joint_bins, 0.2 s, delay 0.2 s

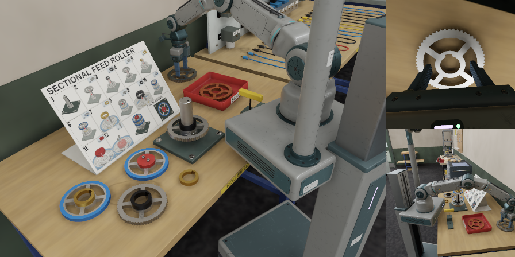R joints 0 68 11 53 -12 60 -27, 741 58 29, -1 1 -100, 61 -79 -1, 74. Torso joints 564. Base. Camera -476 663 682, 71 -37 -59, -51 -86 -7

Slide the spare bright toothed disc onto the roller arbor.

128 130 128 126 128 129 127 79 128 128 128 128
